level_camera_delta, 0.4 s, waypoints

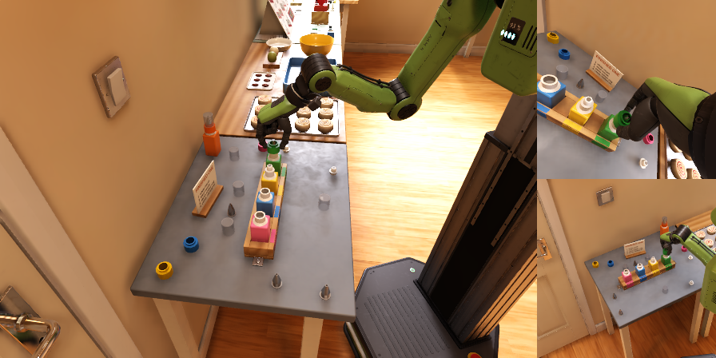R 1 528 752, 0 100 0, -99 0 13, 18, tips 15 23 124, 15 66 125, 6 45 63, -10 43 56. Base. Camera 657, -1 65 76, 100 2 0

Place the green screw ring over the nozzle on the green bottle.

R500509500500499500485t502518496i502483495m500500500r500500500 B500500500
